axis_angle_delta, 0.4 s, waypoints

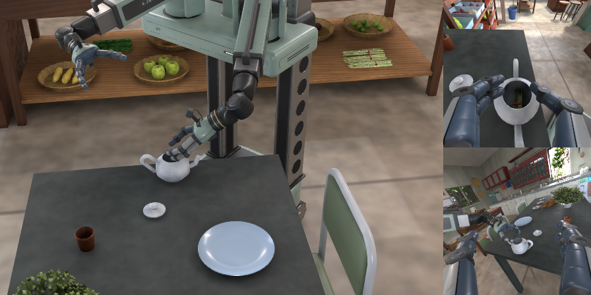R 550 -54 277, 24 97 -7, 92 -25 -29, 126, tips 0 -75 146, 12 74 147, -12 74 147. L 550 216 103, 53 -63 -57, -77 -64 0, 42, tips 0 30 145, 12 -29 146, -12 -29 146. Camera 1618 1260 1149, -64 -51 -58, -62 78 -1

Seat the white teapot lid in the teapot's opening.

right position: 0.0 0.0 0.0
left position: 5.6 2.7 0.3; rotation: 0.63 -0.18 0.75 9.3; gripper: 4.1; thumb: 0.0 0.0 0.0; index: 0.0 0.0 0.0; middle: 0.0 0.1 0.0
